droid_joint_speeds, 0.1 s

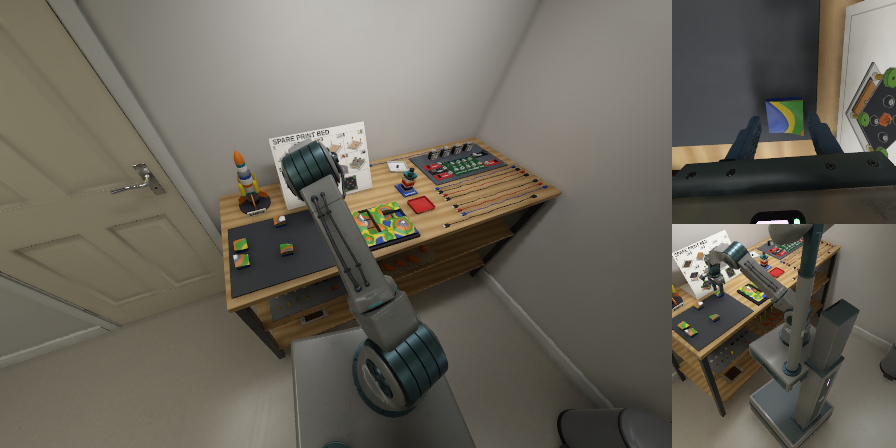R joints -22 55 -25 77 24 54 73, 673 86 46, -1 -1 -100, 99 17 -1, 55. Torso joints 566. Base. Camera 0 135 714, 64 -13 -75, -19 -98 0

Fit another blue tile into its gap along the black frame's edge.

[0.00, 0.03, 0.00, 0.02, 0.02, -0.04, 0.04, 0.50, 0.000, 0.000, 0.000, 0.00]
